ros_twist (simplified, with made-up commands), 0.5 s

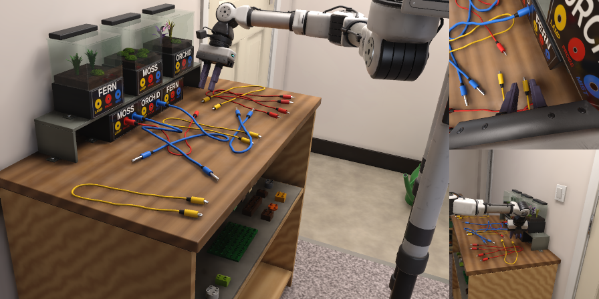R 779 -232 52, 6 48 -87, 99 -14 -1, 24. Camera 166 1032 525, 35 -83 -44, -91 -42 5

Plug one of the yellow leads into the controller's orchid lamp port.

twist: {linear: {x: -0.001, y: -0.003, z: -0.044}, angular: {x: -0.04, y: 0.01, z: -0.05}}
gripper: {position: 0.024}
